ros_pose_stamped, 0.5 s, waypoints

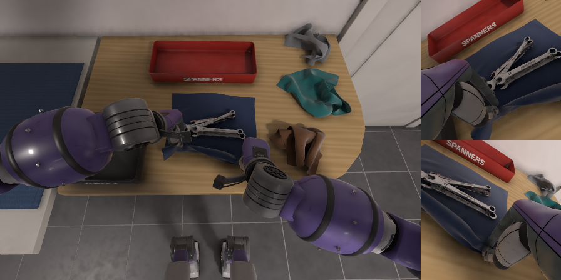R 317 -94 14, 5 5 -100, 98 -20 4, 0, tips 16 40 122, 17 55 124, 7 45 63, -10 43 56. L 352 80 63, -21 -12 -97, -98 7 21, 0, tips 16 -44 122, 21 -57 124, 4 -54 123, -12 -52 121. Base. Head 0 66. Camera 139 0 558, 41 0 -91, 0 -100 0
right_pose: {position: {x: 0.3174, y: -0.0936, z: 0.0139}, orientation: {x: -0.775, y: -0.632, z: -0.034, w: 0.004}}
right_gripper: {position: 0.0000}
right_thumb: {thumb_x: 0.0159, thumb_y: 0.0402, thumb_z: 0.1222}
right_index: {index_x: 0.0167, index_y: 0.0547, index_z: 0.1237}
right_middle: {middle_x: 0.0068, middle_y: 0.0449, middle_z: 0.0628}
right_ring: {ring_x: -0.0099, ring_y: 0.0428, ring_z: 0.0557}
left_pose: {position: {x: 0.3517, y: 0.0798, z: 0.0629}, orientation: {x: 0.683, y: -0.720, z: -0.029, w: 0.120}}
left_gripper: {position: 0.0000}
left_thumb: {thumb_x: 0.0156, thumb_y: -0.0437, thumb_z: 0.1217}
left_index: {index_x: 0.0212, index_y: -0.0567, index_z: 0.1245}
left_middle: {middle_x: 0.0041, middle_y: -0.0540, middle_z: 0.1229}
left_ring: {ring_x: -0.0122, ring_y: -0.0524, ring_z: 0.1212}
base: {forward: 0.0000, left: 0.0000, turn_left: 0.000}
head: {pan: -0.001, tilt: 1.153}

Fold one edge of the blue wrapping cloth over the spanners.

right_pose: {position: {x: 0.3208, y: -0.0960, z: 0.0294}, orientation: {x: -0.763, y: -0.646, z: -0.013, w: 0.021}}
right_thumb: {thumb_x: 0.0159, thumb_y: 0.0462, thumb_z: 0.1202}
right_index: {index_x: 0.0177, index_y: 0.0479, index_z: 0.1210}
right_middle: {middle_x: 0.0068, middle_y: 0.0449, middle_z: 0.0627}
right_ring: {ring_x: -0.0099, ring_y: 0.0428, ring_z: 0.0556}
left_pose: {position: {x: 0.3519, y: 0.0797, z: 0.0629}, orientation: {x: 0.683, y: -0.720, z: -0.029, w: 0.121}}
left_gripper: {position: 0.0001}
left_thumb: {thumb_x: 0.0177, thumb_y: -0.0576, thumb_z: 0.1156}
left_index: {index_x: 0.0204, index_y: -0.0462, index_z: 0.1203}
left_middle: {middle_x: 0.0043, middle_y: -0.0525, middle_z: 0.1222}
left_ring: {ring_x: -0.0122, ring_y: -0.0523, ring_z: 0.1212}
base: {forward: 0.0002, left: 0.0002, turn_left: 0.000}
head: {pan: -0.001, tilt: 1.150}
